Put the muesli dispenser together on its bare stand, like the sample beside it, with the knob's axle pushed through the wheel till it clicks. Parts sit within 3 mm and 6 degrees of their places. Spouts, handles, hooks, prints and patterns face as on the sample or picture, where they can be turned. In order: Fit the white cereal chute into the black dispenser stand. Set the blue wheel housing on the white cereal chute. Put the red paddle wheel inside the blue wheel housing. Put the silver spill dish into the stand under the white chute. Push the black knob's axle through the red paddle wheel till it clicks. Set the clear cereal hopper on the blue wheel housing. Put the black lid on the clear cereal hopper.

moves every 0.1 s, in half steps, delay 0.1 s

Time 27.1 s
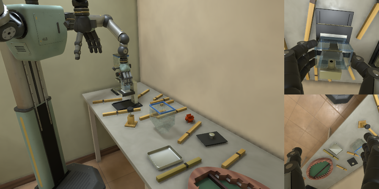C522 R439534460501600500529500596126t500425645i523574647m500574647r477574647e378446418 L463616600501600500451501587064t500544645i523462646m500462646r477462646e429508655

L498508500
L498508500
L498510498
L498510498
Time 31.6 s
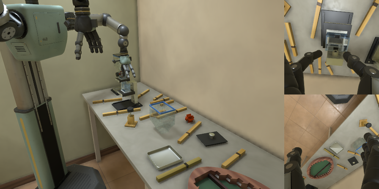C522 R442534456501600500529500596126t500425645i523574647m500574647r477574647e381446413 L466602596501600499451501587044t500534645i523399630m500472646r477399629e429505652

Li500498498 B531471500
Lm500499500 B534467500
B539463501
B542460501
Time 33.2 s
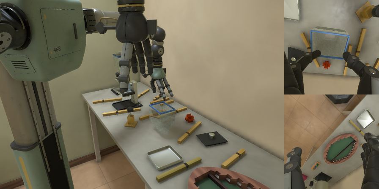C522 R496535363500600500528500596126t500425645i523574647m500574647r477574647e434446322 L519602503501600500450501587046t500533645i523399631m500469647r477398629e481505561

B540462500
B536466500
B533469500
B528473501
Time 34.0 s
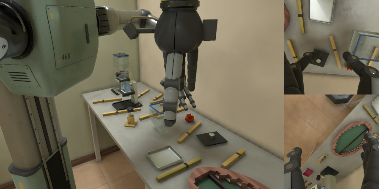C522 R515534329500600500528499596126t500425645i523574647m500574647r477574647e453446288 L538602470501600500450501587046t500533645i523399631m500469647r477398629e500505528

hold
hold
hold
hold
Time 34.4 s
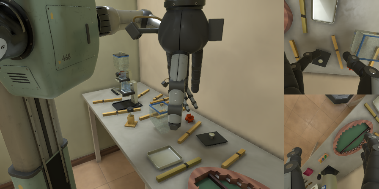C522 R516534328501600500528500596126t500425645i523574647m500574647r477574647e454446286 L539602468501600500450501587046t500533645i523399631m500469647r477398629e501505525

hold
hold
hold
hold
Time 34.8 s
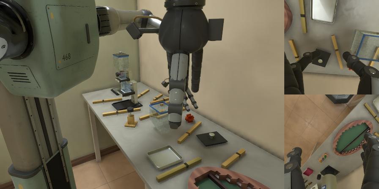C522 R516534328501600500528500596126t500425645i523574647m500574647r477574647e455446286 L539602468501600500450501587046t500533645i523399631m500469647r477398629e501505525

hold
L508500518
L519504538500502500500
L531512559500504500500
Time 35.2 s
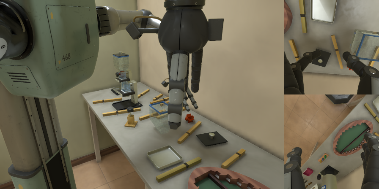C522 R516534328501600500528500596126t500425645i523574647m500574647r477574647e455446286 L540602469501600500450501587046t500533645i523399631m500469647r477398629e501505526

L541522575500504500500
L544534585500504498500
L544540587500506498500
L544548587
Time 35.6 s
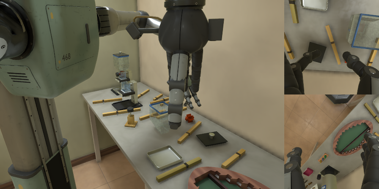C522 R516534328501600500528500596126t500425645i523574647m500574647r477574647e455446286 L548607485501600499453501588046t500533645i523399631m500469647r477398629e497506528

L544552583502506498500
L542554581502506498500
L542556581500504500500e536510477
L542558581500504500500
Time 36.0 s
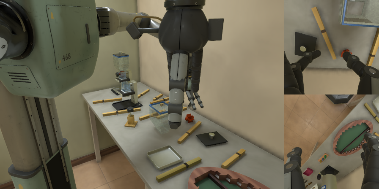C522 R516534328501600500528500596126t500425645i523574647m500574647r477574647e455446286 L558619504500600500457500590046t500533645i523399631m500469647r477398629e499509527

L543556577502506498500
L539556575502506498500
L537550571
L529538557500504498500
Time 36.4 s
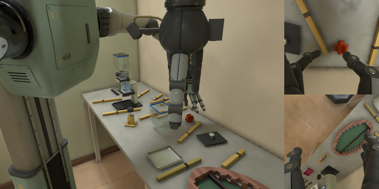C522 R516534328501600500528500596126t500425645i523574647m500574647r477574647e455446286 L567632521499600500460500592046t500533645i523399631m500469647r477398629e508514520

L519526538
L510512520
L500502506502500498500
hold
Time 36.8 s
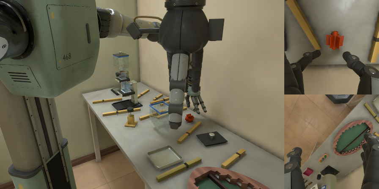C522 R516534328501600500528500596126t500425645i523574647m500574647r477574647e455446286 L572639530500600499462500592046t500533645i523399631m500469647r477398629e514520513

hold
L494512500
R498500498 L492530502
L488546504
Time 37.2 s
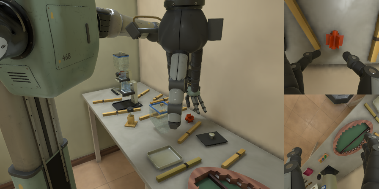C522 R516534328501600500528500596126t500425645i523574647m500574647r477574647e455446286 L572640530500600500462500592046t500533645i523399631m500469647r477398629e514521513

L488550502
L490542502
L494530500
L496514498
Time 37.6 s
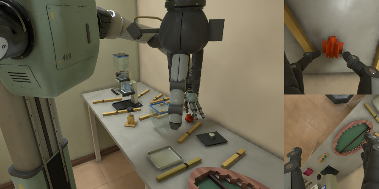C522 R516534328501600500528500596126t500425645i523574647m500574647r477574647e455446286 L570650531500600500462500592046t500533645i523399631m500469647r477398629e515528509

hold
L498496498
hold
Lt500498500i500498498m500502500
Lt500495500m500505500
Lt500492500m500509500
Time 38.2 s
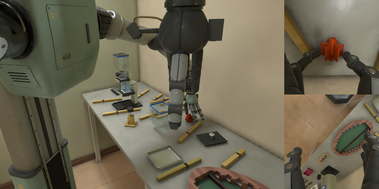C522 R516534328501600500528500596126t500425645i523574647m500574647r477574647e455446286 L570653531500600500462500592045t500532645i523399631m500470647r477398629e515530508

Lt500489500m500511500
Lt500498500i500498498m500502500
Lt500495499i500499499m500507498r500502501
Lt500499499i500498498m500503499r500500499
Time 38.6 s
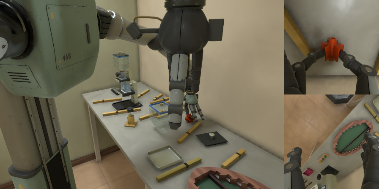C522 R516534328501600500528500596126t500425645i523574647m500574647r477574647e455446286 L570653531500600500462500592030t500525645i523400631m500478647r477398629e515530508

Lt500495499i500499499m500508498r500501500
Lt500492498i500502501m500511497r500505504
Lt500491497i500505504m500512496r500505504
L498494498t500491498i500506505r500506505
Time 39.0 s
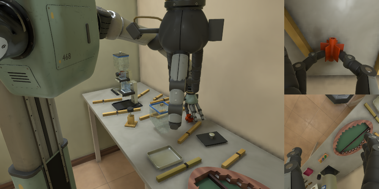C522 R516534328501600500528500596126t500425645i523574647m500574647r477574647e455446286 L570653531500600500462500592025t500524645i523403634m500481646r477401632e515530508

L496478500i500504503r500506505
L492456502i500503502r500507504
L478434512500498500500r500507504e479440544
L462420521i500502501r500507504
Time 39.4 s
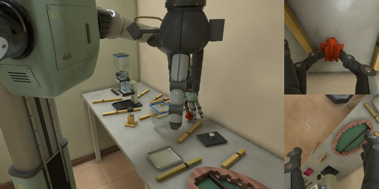C522 R516534328501600500528500596126t500425645i523574647m500574647r477574647e455446286 L570647532500600500462500592025t500523645i523410639m500481646r477409638e514526511

L443416533500496500500i500503502r500505503
L433422539i500504502r500505503
L427428545500498500500i500504502r500505503
L425434545
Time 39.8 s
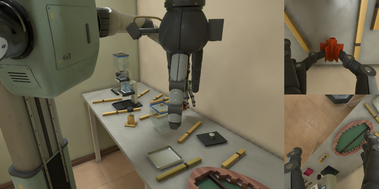C522 R516534328501600500528500596126t500425645i523574647m500574647r477574647e455446286 L558630539501600500460500592025t500523645i523413641m500481646r477415641e500513525

L423440547500498502500i500504502r500505503
L421442549500496502500
L419446548i500504502r500504502
L417448552498498500500
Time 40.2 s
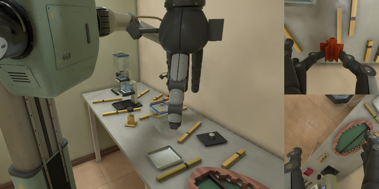C522 R516534328501600500528500596126t500425645i523574647m500574647r477574647e455446286 L541617550500600501458500591025t500523645i523417643m500481646r477420644e480508536

L417450552498496500500i500503501e416504516
L415454550
L415460550500498500500i500503501e426488507
L413462554e438462503
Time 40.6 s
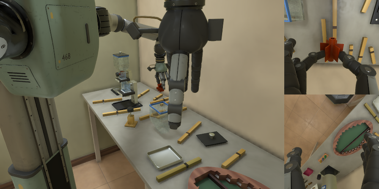C522 R516534328501600500528500596126t500425645i523574647m500574647r477574647e455446286 L523607561500600499456501590025t500523645i523421644m500481646r477422645e460508540

L413464554500498500500e446452499
L413466554502496500500e446460497
L411472554
L411476556500498500500
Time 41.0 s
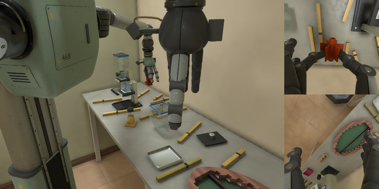C522 R516534328501600500528500596126t500425645i523574647m500574647r477574647e455446286 L504599573500600500455500589025t500523645i523422645m500481646r477422645e446500540

L407482558500496500500
L407488558
L407496558500498500500e476498496
L409504558500498500500
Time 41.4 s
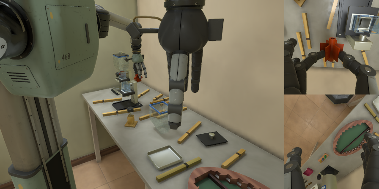C522 R516534328501600500528500596126t500425645i523574647m500574647r477574647e455446286 L485596586500600500453500588025t500523645i523422645m500481646r477422645e437496538

L413514554502498500500
L421520549502498500500
L437520539
L456516525500498500500
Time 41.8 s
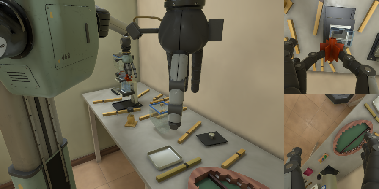C522 R516534328501600500528500596126t500425645i523574647m500574647r477574647e455446286 L467599597500600500452500588025t500523645i523422645m500481646r477422645e433497538

L476508512
hold
L498498498
hold
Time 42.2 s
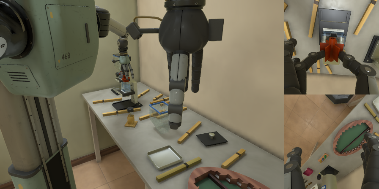C522 R516534328501600500528500596126t500425645i523574647m500574647r477574647e455446286 L463601600500600500451500587025t500523645i523422645m500481646r477422645e434498538

L496500498502500500500
L496504498504500502500
L494506498504500502500
L494508496504500502500
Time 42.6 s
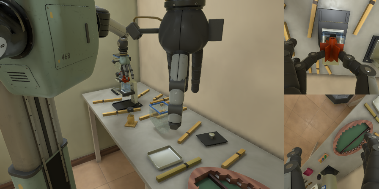C522 R516534328501600500528500596126t500425645i523574647m500574647r477574647e455446286 L463602600499600502451498587025t500523645i523422645m500481646r477422645e434498538

L492508496506500502500
L494508496506500502500
L494508498504500502500
L496510498
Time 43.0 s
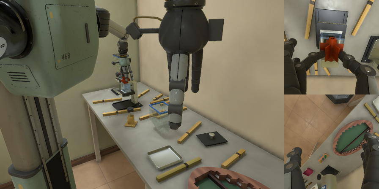C522 R516534328501600500528500596126t500425645i523574647m500574647r477574647e455446286 L462604600498600505451494587025t500523645i523422645m500481646r477422645e431499538

L498510500
L498508500
L498508498
L498510498
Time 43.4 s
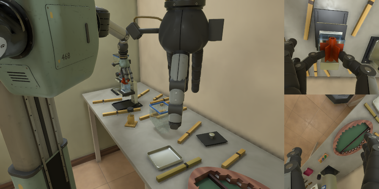C522 R516534328501600500528500596126t500425645i523574647m500574647r477574647e455446286 L462607600497600505451494587025t500523645i523422645m500481646r477422645e432500538

L498510498
L496508498
L496508498
L498508498
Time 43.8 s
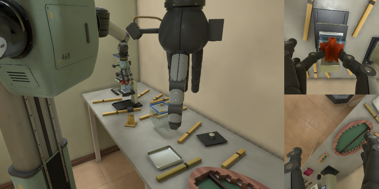C522 R516534328501600500528500596126t500425645i523574647m500574647r477574647e455446286 L462609600497600505451494587025t500523645i523422645m500481646r477422645e433501538

L498510500
L496510500
L498508498
L498508498
